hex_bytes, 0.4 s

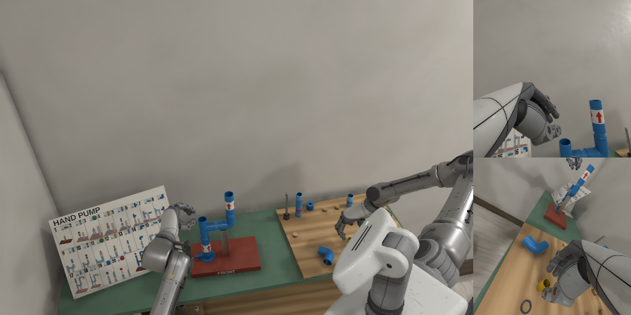R 364 1234 1168, 0 100 0, -99 0 12, 31, tips 15 28 135, 25 74 135, 7 75 136, -11 43 71. L -208 1000 1062, 46 59 66, 28 61 -74, 12, tips 16 -37 134, 26 -64 135, 6 -65 135, -11 -44 71. Base. Camera 1300, -3 58 81, 100 6 0

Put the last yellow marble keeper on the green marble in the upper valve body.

8017FF8B3800800800B4B800800800800800800800800800800800800800800800800800800E22800800800800800800800800800800800800800800800
